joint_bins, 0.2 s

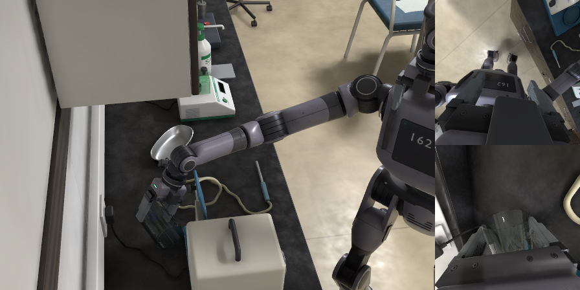R joints 62 44 -31 33 46 -62 -90, 616 -612 892, 48 -20 -86, -79 32 -52, 86. L joints 159 -7 -107 57 -19 109 -114, 276 -46 1331, 0 0 -100, 0 -100 0, 94. Torso joints 378. Camera 1410 218 2161, -60 -45 -66, -60 80 0

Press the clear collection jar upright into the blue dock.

128 129 128 130 128 127 128 206 128 128 128 128 128 128 128 255 128
